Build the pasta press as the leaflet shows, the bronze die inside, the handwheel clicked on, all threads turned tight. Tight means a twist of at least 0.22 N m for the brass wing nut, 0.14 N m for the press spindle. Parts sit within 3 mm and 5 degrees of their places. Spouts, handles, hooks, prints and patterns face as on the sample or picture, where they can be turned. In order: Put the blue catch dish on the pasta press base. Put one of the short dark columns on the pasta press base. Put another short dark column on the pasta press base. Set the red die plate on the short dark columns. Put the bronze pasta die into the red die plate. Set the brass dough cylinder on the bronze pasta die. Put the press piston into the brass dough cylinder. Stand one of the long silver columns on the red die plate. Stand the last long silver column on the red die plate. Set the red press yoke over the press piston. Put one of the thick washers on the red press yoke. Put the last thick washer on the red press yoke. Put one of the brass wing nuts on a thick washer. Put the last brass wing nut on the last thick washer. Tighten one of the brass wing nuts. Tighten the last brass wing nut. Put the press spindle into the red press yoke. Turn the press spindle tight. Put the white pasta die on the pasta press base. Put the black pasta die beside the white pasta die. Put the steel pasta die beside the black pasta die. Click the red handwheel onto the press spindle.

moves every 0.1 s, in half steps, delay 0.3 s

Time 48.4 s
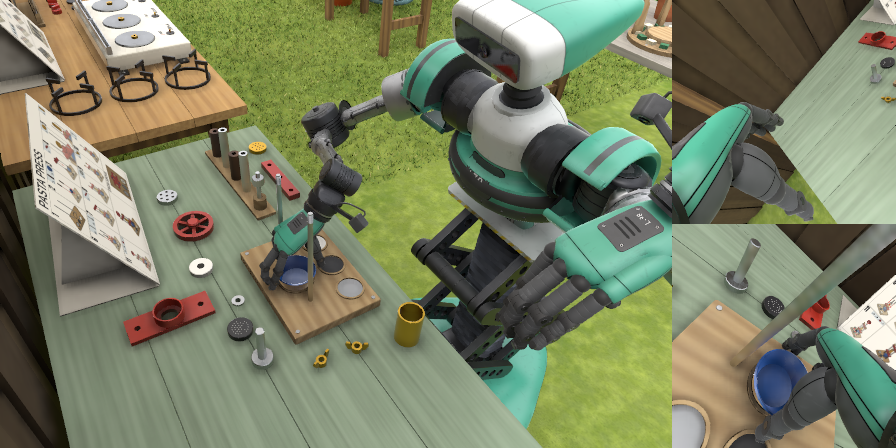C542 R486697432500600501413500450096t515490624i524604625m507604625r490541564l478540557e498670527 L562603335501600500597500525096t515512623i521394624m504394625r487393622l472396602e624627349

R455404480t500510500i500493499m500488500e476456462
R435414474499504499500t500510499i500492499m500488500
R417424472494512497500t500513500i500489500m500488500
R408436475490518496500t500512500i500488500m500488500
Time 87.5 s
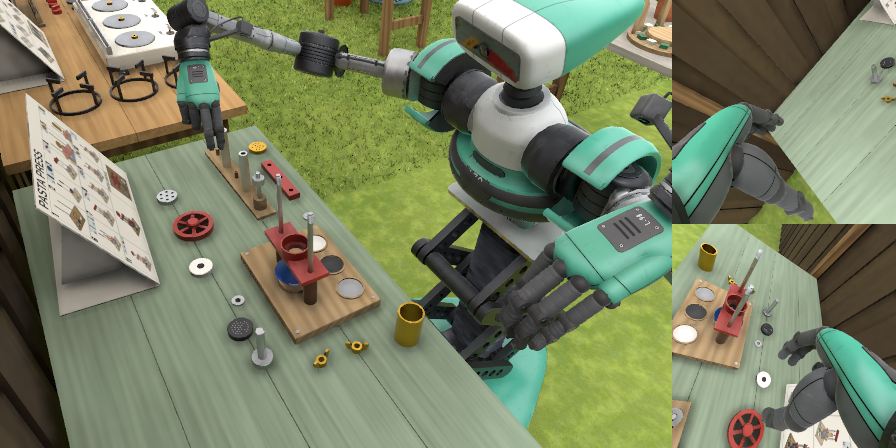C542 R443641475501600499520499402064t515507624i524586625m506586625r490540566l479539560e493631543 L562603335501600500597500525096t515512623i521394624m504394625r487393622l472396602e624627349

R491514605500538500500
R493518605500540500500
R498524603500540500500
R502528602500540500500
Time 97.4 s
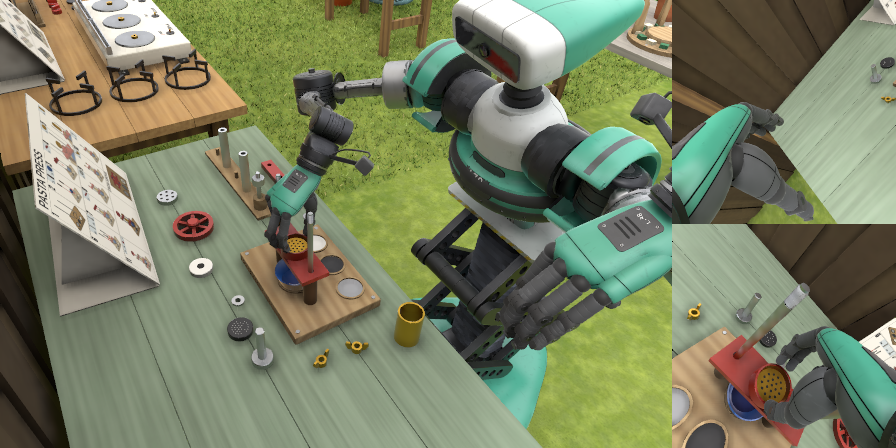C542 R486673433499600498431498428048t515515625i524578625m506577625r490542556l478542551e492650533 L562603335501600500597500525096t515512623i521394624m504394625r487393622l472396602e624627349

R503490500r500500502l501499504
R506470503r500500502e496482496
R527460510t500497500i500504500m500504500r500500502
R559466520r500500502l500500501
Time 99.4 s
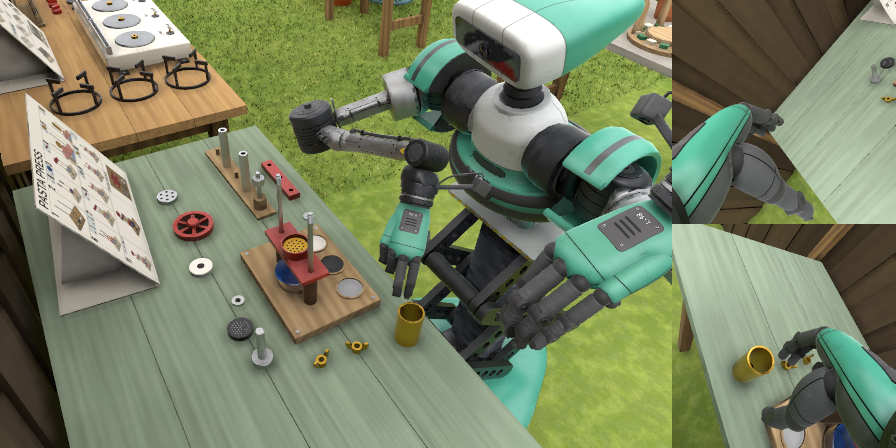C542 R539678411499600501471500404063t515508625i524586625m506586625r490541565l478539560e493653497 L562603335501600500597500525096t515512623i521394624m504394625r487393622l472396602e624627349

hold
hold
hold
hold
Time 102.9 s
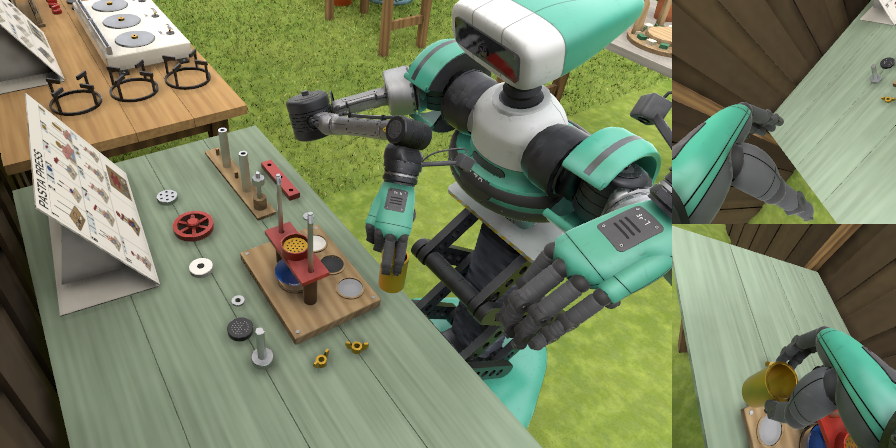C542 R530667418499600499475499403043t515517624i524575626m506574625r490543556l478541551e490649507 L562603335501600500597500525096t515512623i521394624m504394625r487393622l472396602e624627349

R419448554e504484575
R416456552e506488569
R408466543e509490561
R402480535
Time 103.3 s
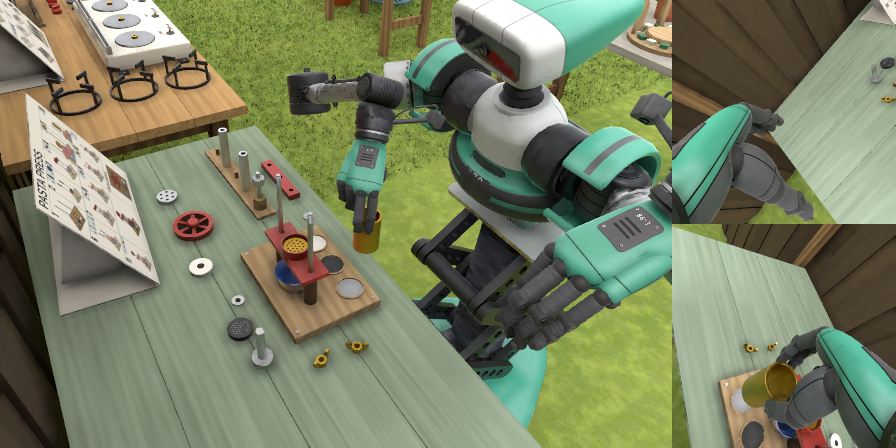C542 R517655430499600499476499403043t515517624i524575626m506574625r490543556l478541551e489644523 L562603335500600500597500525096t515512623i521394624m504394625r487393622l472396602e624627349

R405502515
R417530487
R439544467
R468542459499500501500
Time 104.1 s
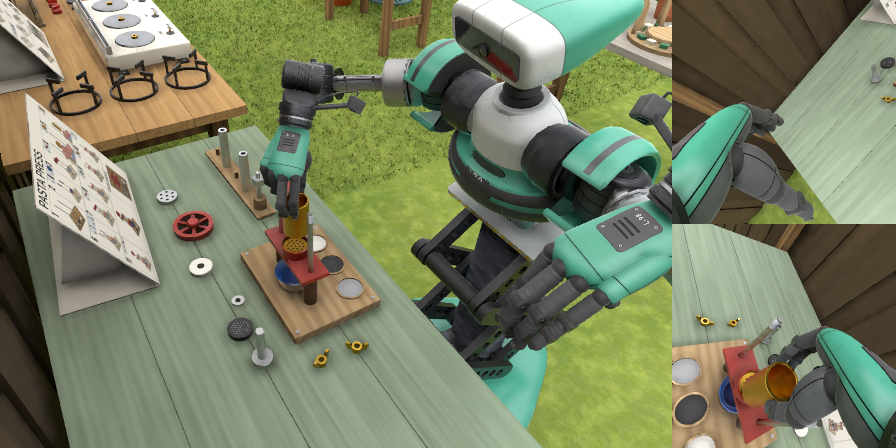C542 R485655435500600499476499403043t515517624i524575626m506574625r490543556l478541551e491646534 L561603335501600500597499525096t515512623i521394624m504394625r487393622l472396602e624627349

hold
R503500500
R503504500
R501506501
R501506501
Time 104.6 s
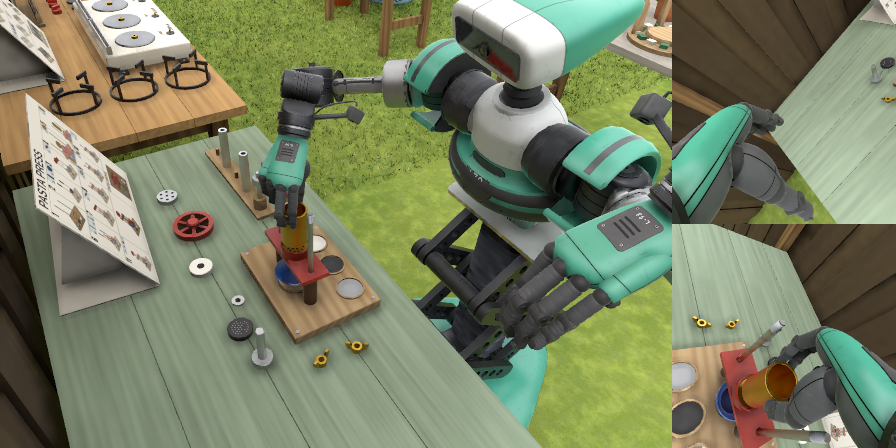C542 R485657433499600499476499403043t515517624i524575626m506574625r490543556l478541551e491647532 L562603335501600500597500525096t515512623i521394624m504394625r487393622l472396602e624627349

R501506501
R501506501
R501506501
R501506501
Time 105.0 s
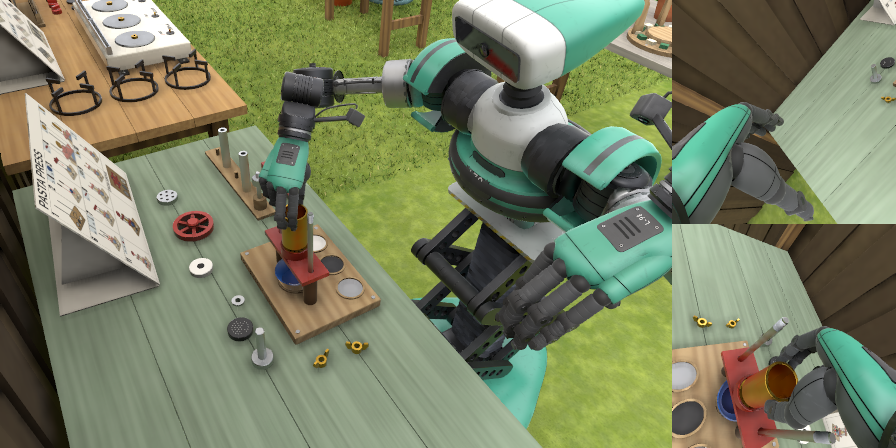C542 R485659433499600499476499403043t515517624i524575626m506574625r490543556l478541551e491647533 L562603335501600500597500525096t515512623i521394624m504394625r487393622l472396602e624627349

hold
hold
hold
R501502499
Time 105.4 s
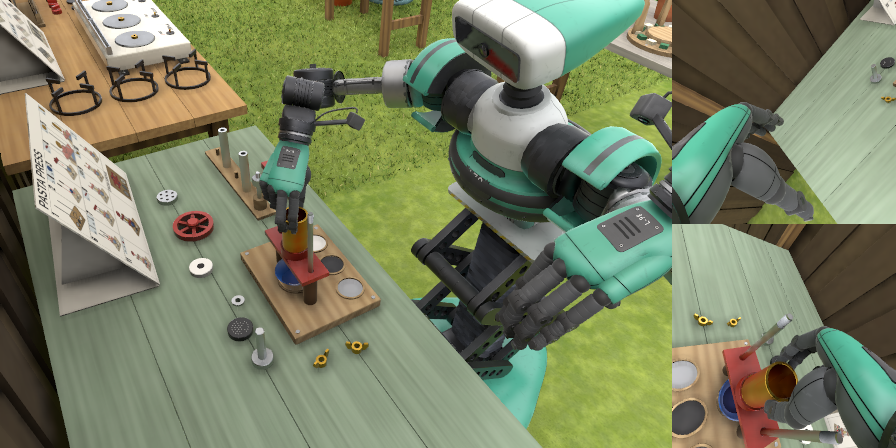C542 R486661433499600499476499403043t515517624i524575626m506574625r490543556l478541551e491648534 L562603335501600500597500525096t515512623i521394624m504394625r487393622l472396602e624627349

R501508499t500512499i500494499m500495499
R500506500500502500500t500504500i500498500m500498500
R500500500500504500500t500499500i500501500m500501500
Rt500499500i500502500m500501500
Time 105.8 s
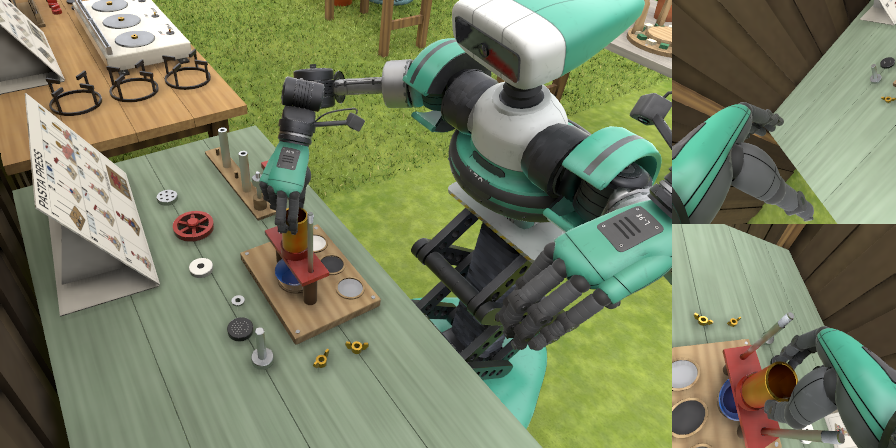C542 R485661433499600499476499403043t515517624i524575626m506574625r490543556l478541551e491648534 L562603335501600500597500525096t515512623i521394624m504394625r487393622l472396602e624627349

Rt500498500i500502500m500502500
Rt500498500i500503500m500503500
Rt500495500i500506500m500506500r500499501l500499501
Ri500506500m500506500r500498504l500499504
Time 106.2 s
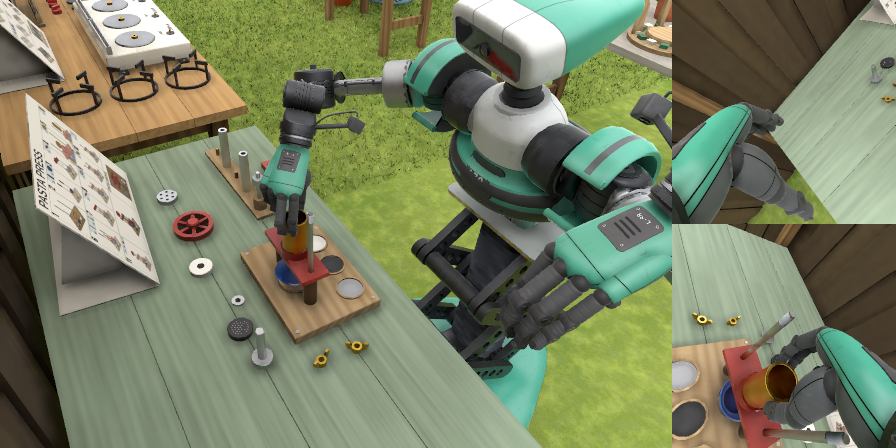C542 R486662433499600499474499403047t515514625i524577626m506576626r490543556l478541551e491649534 L562603335501600500597500525096t515512623i521394624m504394625r487393622l472396602e624627349

Rt500498500l500499503
Rr500499507l501499506
Rl501499504e499484510
Rr500500504l501499504e497462520
Rr500500502e497446523
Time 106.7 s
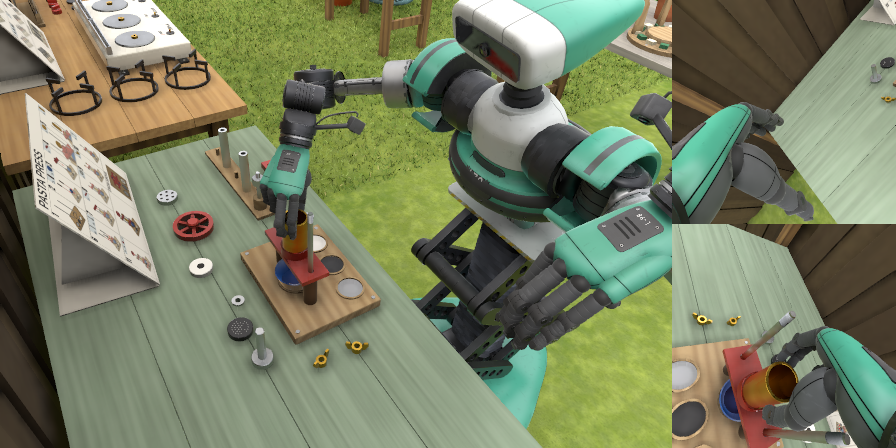C542 R486662433499600499474499403057t515510625i524583626m506582626r490541559l478540554e491649534 L562603335501600500597500525096t515512623i521394624m504394625r487393622l472396602e624627349

Rr500500502e498442521
Rl500500501e501442521
Re503446517
Re504448513
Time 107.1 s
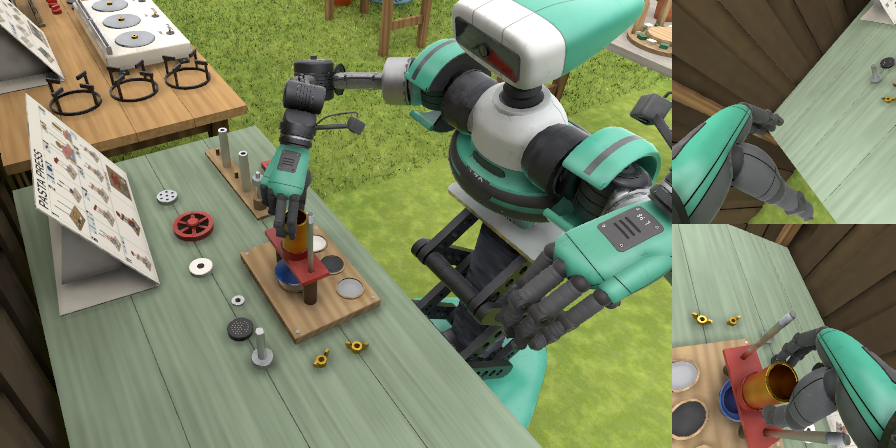C542 R486662433499600499474499403057t515510625i524583626m506582626r490541565l479539559e491642536 L562603335501600500597500525096t515512623i521394624m504394625r487393622l472396602e624627349

Re506448511
Re508444511
Re510444510
Re510448504
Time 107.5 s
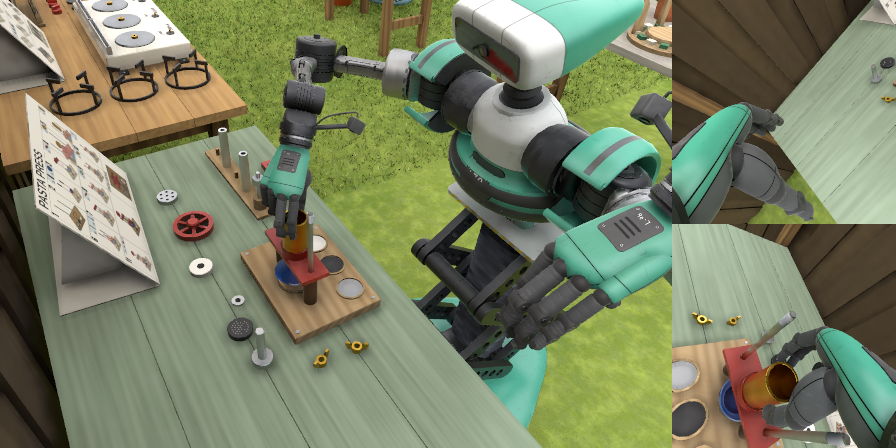C542 R486662433499600499474499403057t515510625i524583626m506582626r490541566l479539560e491631539 L562603335501600500597500525096t515512623i521394624m504394625r487393622l472396602e624627349

R500500503e508458506
R499498501e506474503
hold
hold
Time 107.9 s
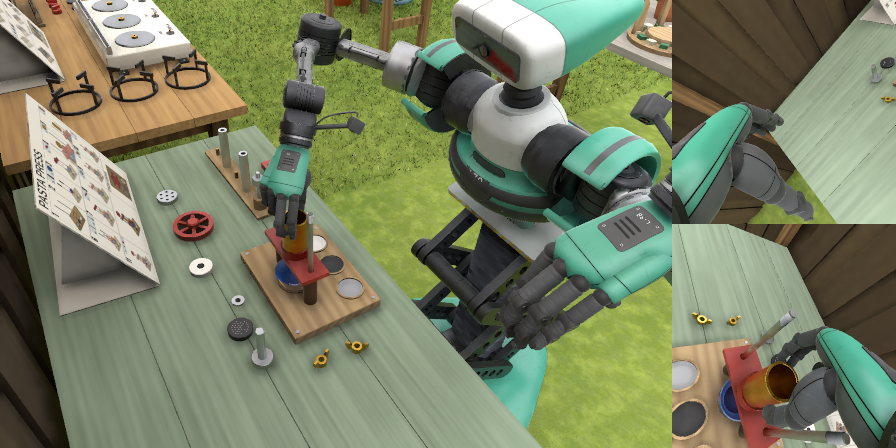C542 R486662433499600499474499403057t515510625i524583626m506582626r490541566l479539560e493620541 L562603335501600500597500525096t515512623i521394624m504394625r487393622l472396602e624627349

hold
hold
R503478500
R501454496t500502500i500498500m500497500
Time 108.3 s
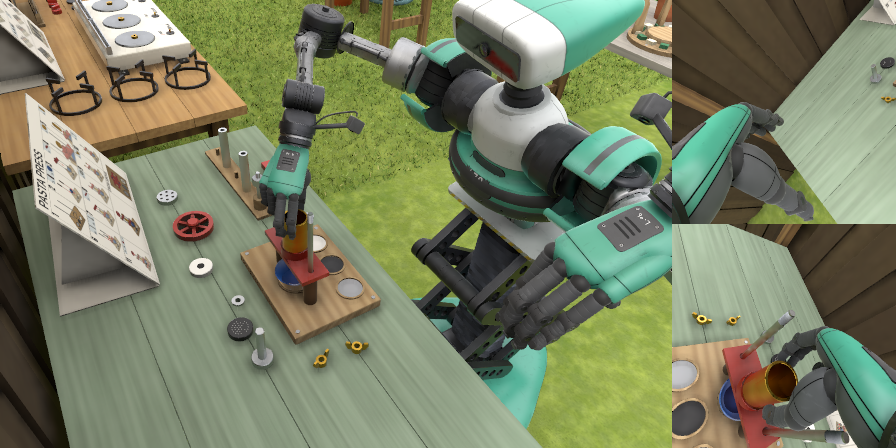C542 R485662433500600499474499403057t515510625i524583626m506582626r490541566l479539560e494617541 L562603335501600500597500525096t515512623i521394624m504394625r487393622l472396602e624627349

R493434473500492500500t500508500i500492500m500491500
R485438445500486500500t500511500i500489500m500488500
R478460415500478500500t500511500i500488500m500493500
R473490398501474499500t500504500i500493500m500494500e483494394
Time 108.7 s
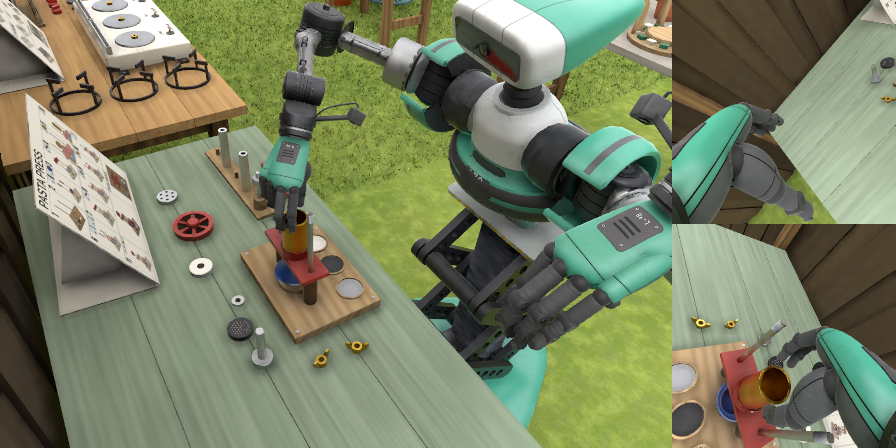C542 R485656432499600499474499403055t515511625i524582626m506581626r490541566l479539560e494616541 L562603335501600500597500525096t515512623i521394624m504394625r487393622l472396602e624627349

R471522394501472499500t500504500e487508387
R471544397500474500500t500502499i500498499m500498499e492522392
R474562405499482501500t501508499i499496499m500496499r500500498l500500499
R477576414499490501500t500502500i500500499m500500499r500499500l501500500
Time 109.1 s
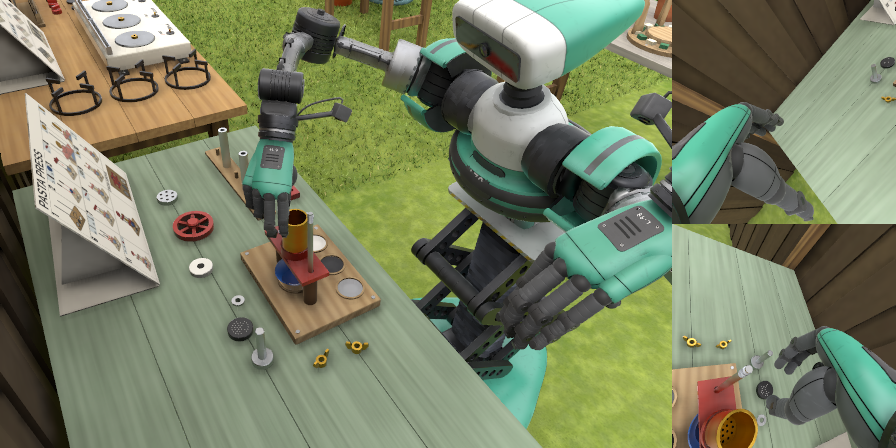C542 R481650415501600500490500401033t515522625i524570626m506570626r490541566l479539560e491613525 L562603335501600500597500525096t515512623i521394624m504394625r487393622l472396602e624627349

R479584425i500501500m500501500
R482590436r500500501
R486580455e509536452
R492564472
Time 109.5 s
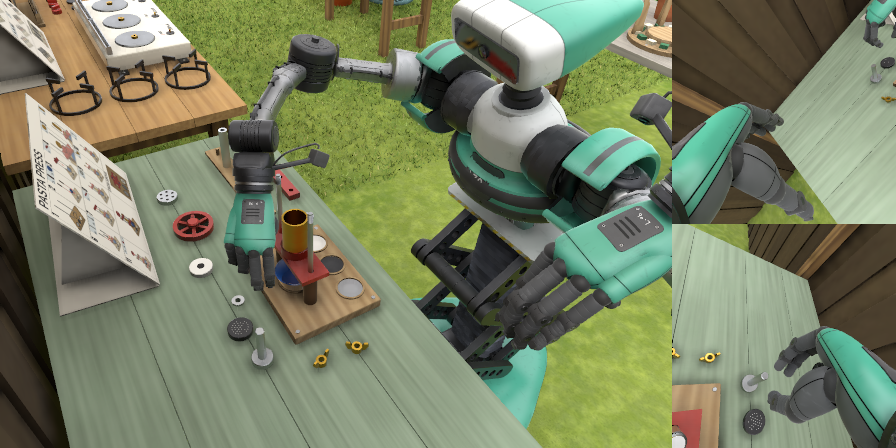C542 R476663396501600500502500400026t515526624i524567625m506568625r490540566l479539559e490619504 L562603335501600500597500525096t515512623i521394624m504394625r487393622l472396602e624627349

R494534489
R499514499499500501500
hold
hold
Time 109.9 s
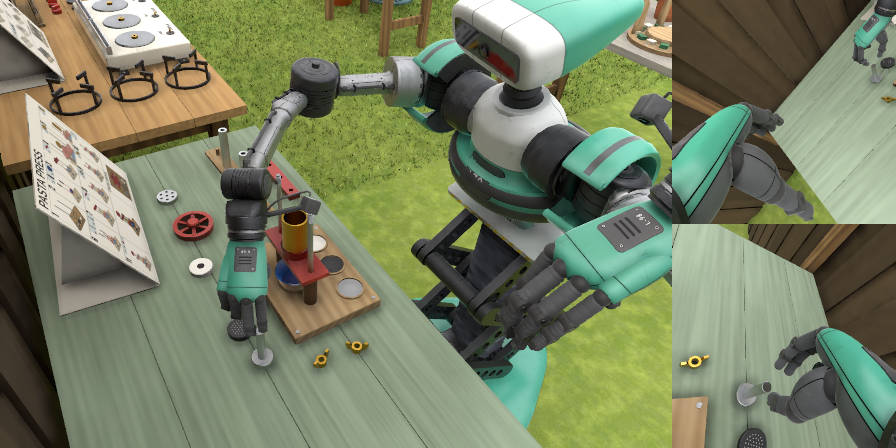C542 R473677388501600500502500400029t515525625i524569625m506569625r490540566l479539560e492626493 L562603335501600500597500525096t515512623i521394624m504394625r487393622l472396602e624627349

R500500500
R500512500t500503499
R500534500t501507499i500498500m500498500r500500499l500500499
R499548501t500503500i500499500m500499500r499500500l499500500
R500546500t500503500i500496500m500496500
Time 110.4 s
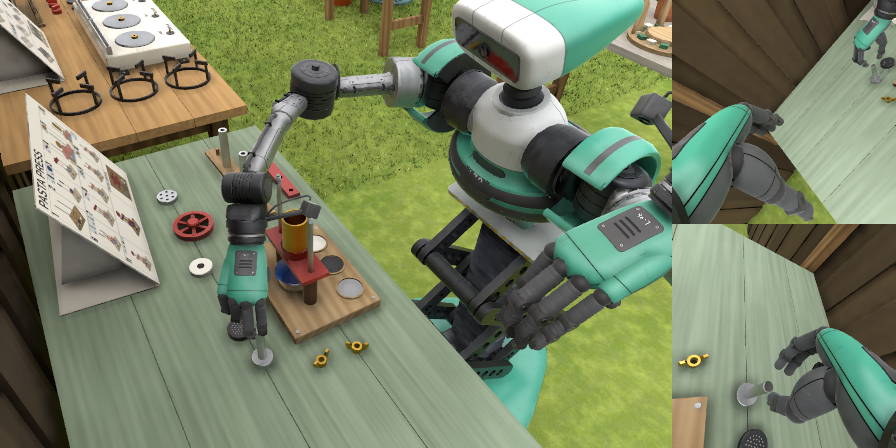C542 R473678387500600499502499400029t515525625i524569625m506569625r490540566l479539560e492628493 L562603335501600500597500525096t515512623i521394624m504394625r487393622l472396602e624627349

R500532500t500502500i500496500m500496500
Rt500503500i500496500m500496500
Rt500503500i500496500m500496500l501500500
Rt500503500i500496500m500496500
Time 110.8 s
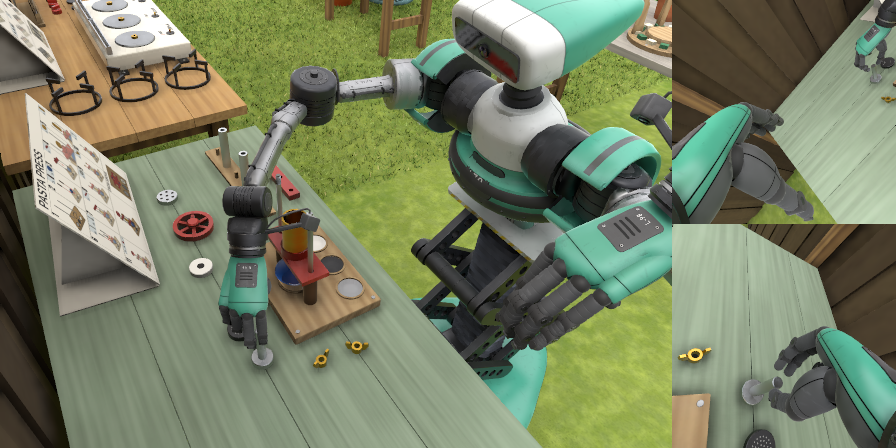C542 R473686387500600499502499400023t515530624i524567625m506568625r490540566l478539560e492631492 L562603335501600500597500525096t515512623i521394624m504394625r487393622l472396602e624627349

Rt500499500i500496500m500496500
Ri500496500m500496500
Ri500496500m500496500
Ri500495500m500496500
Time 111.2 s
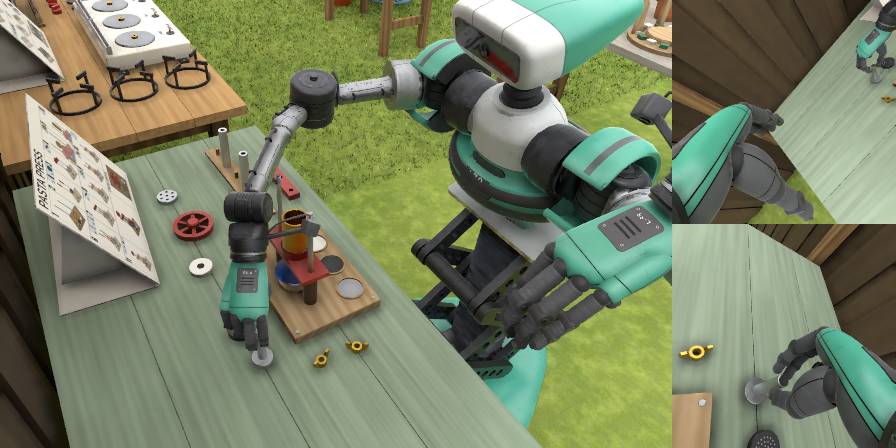C542 R473688388500600499502499400015t515532624i524562625m506562625r490540566l479539560e492633492 L562603335501600500597500525096t515512623i521394624m504394625r487393622l472396602e624627349

Ri500495500m500496500
Ri500498500m500495500
Rt500504499i499499499m500499499
Rt501511497i499496498m500498498r500500498l500500498
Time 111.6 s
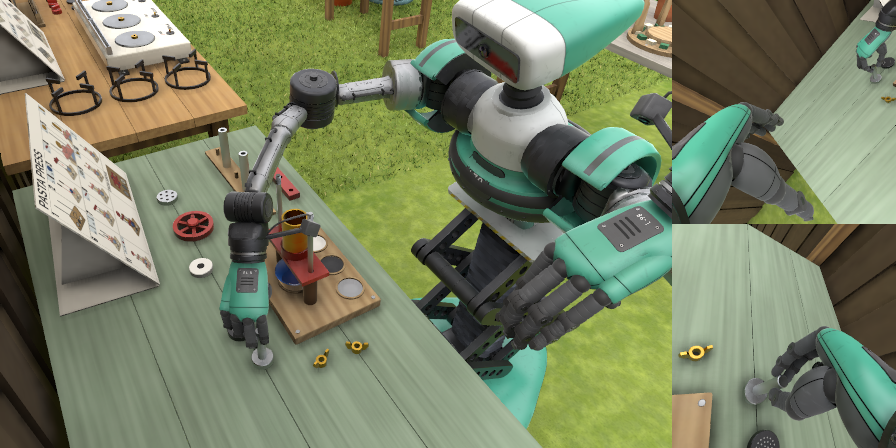C542 R473688387500600499502499400012t515531624i524557625m506558625r490540566l479539560e492633492 L562603335501600500597500525096t515512623i521394624m504394625r487393622l472396602e624627349

Rt501517495i498494497m499496497r500500497
Rt501512497i499494498l501500497
Rr500500497l501501497
Ri499493498m500495498r500500497
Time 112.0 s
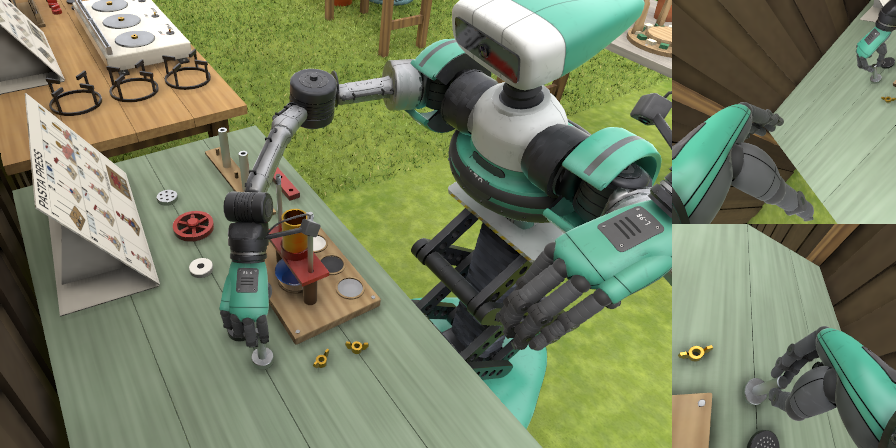C542 R473688387500600499502499400009t515531624i524556625m506556625r490540566l479539559e492633492 L562603335501600500597500525096t515512623i521394624m504394625r487393622l472396602e624627349

Rl501500498
R500496500t501511496i498492497r500500497l500500498
R501476501t501512496l500500498
R501448501r500501497l500500498e500472500
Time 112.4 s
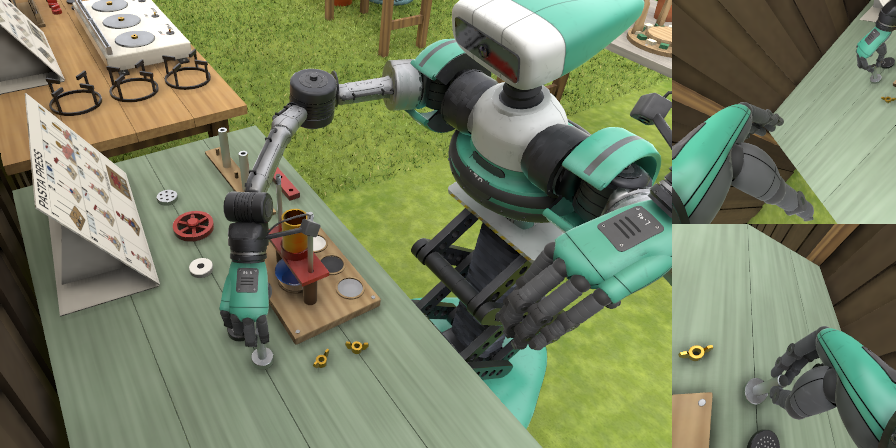C542 R473688388500600499502499400007t515533624i524556625m506555624r490540562l479540556e492633492 L562603335501600500597500525096t515512623i521394624m504394625r487393622l472396602e624627349

R503414506500500500500t501513496i498492497m500495498l500501498e501454507
R506394514t502515495i498491496m500494497r500501498e500450511
R508384528r500501498e497448525
R511388540l500501499e497448537
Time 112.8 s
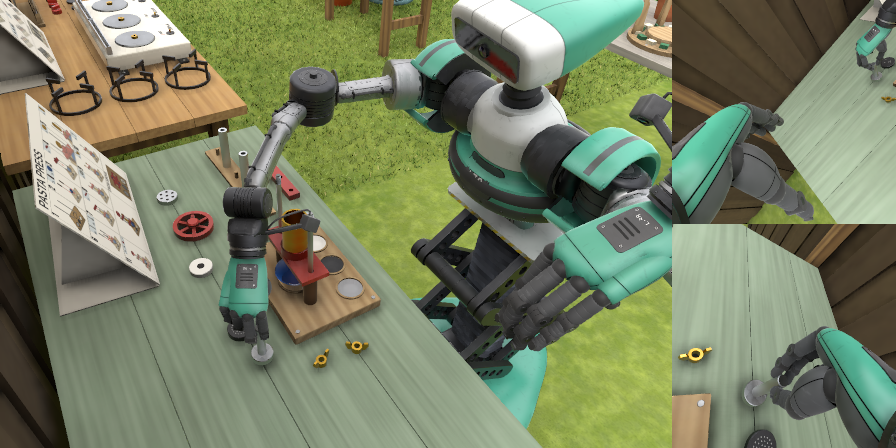C542 R473684388500600499502499400007t515533624i524555625m506555625r490540559l478540553e492630493 L561603335501600500597499525096t515512623i521394624m504394625r487393622l472396602e624627349

R512392552r500501499l500501499e497450548
R516398562e498454558
R521404572
R523410578r500502499
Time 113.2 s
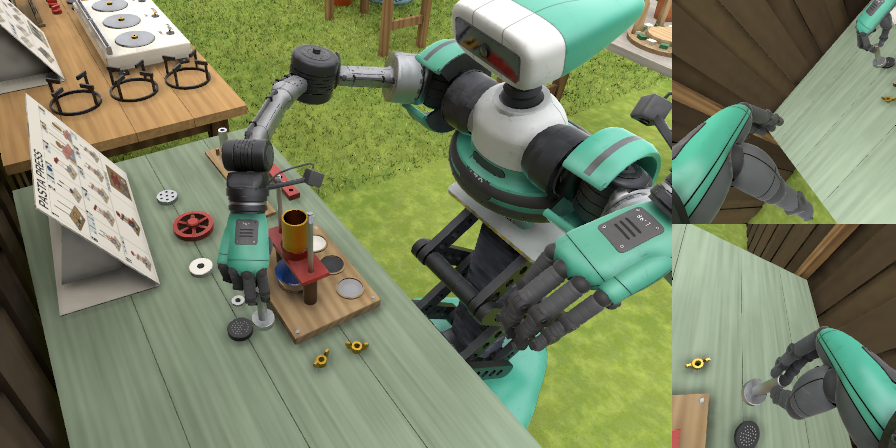C542 R474662392500600499502499400007t515533624i524555625m506555625r490541557l478541552e491620498 L562603335501600500597500525096t515512623i521394624m504394625r487393622l472396602e624627349

R525422588
R526432595
R527452602e509488592
R527474602e513496596
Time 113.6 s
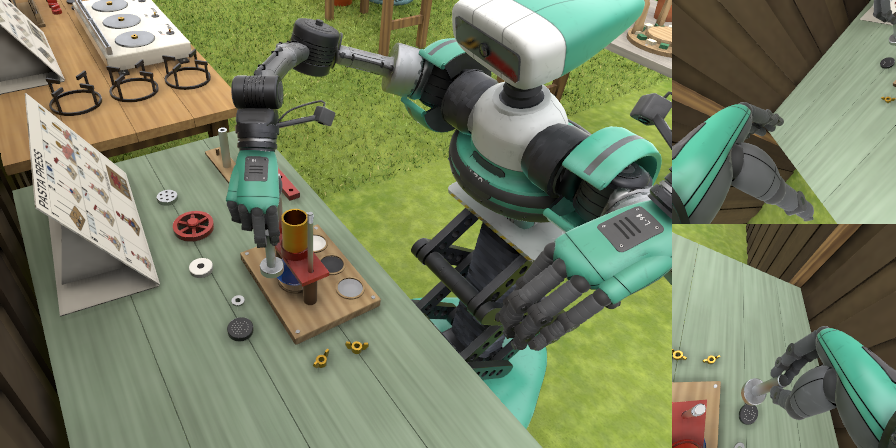C542 R478643406500600499502499400007t515533624i524555625m506555625r490542556l478542551e491612511 L562603335501600500597500525096t515512623i521394624m504394625r487393622l472396602e624627349

R523504584e509514578
R515524555e505522554
R507524524e501516524
R501510507e501502507
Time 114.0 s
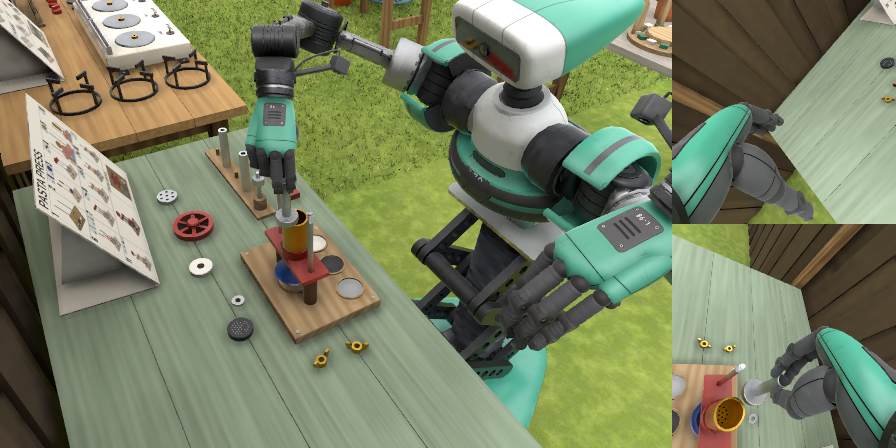C542 R484633426500600499502499400007t515533624i524555625m506555625r490543555l478542551e493610529 L562603335501600500597500525096t515512623i521394624m504394625r487393622l472396602e624627349

hold
hold
hold
hold
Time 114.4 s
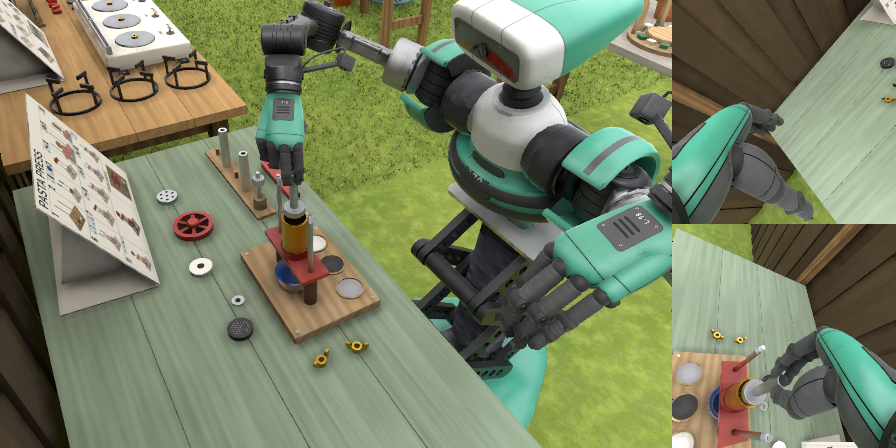C542 R486637433500600499502499400007t515533624i524555625m506555625r490543555l478542551e494613537 L561603335501600500597500525096t515512623i521394624m504394625r487393622l472396602e624627349

hold
hold
R500498500
hold
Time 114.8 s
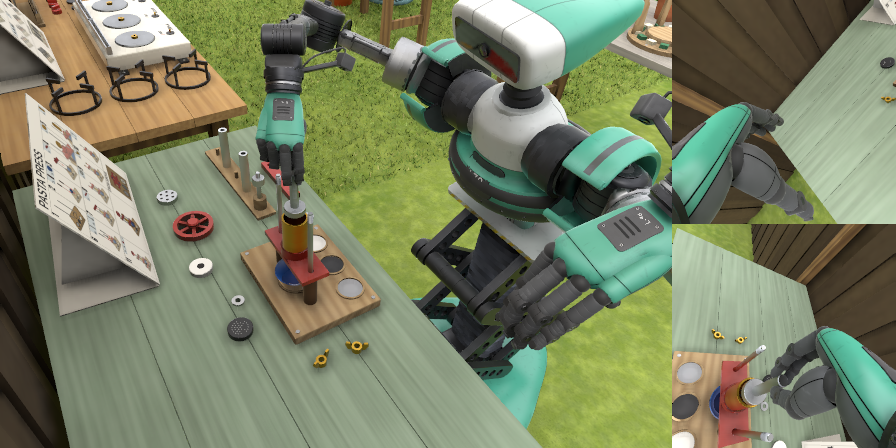C542 R486637433500600500502500400007t515533624i524555625m506555625r490543555l478542551e494612537 L562603335501600500597500525096t515512623i521394624m504394625r487393622l472396602e624627349

hold
R501498501
hold
R501500501
R503504500496500501500
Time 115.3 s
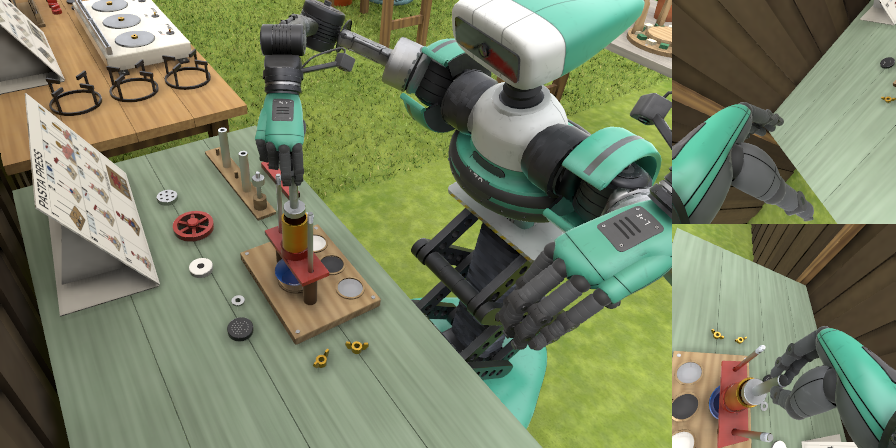C542 R485637433500600500502500400007t515533624i524555625m506555625r490543555l478542551e494612536 L562603335501600500597500525096t515512623i521394624m504394625r487393622l472396602e624627349

R504506501
R503506503
R501504501
R500506500
R500506500
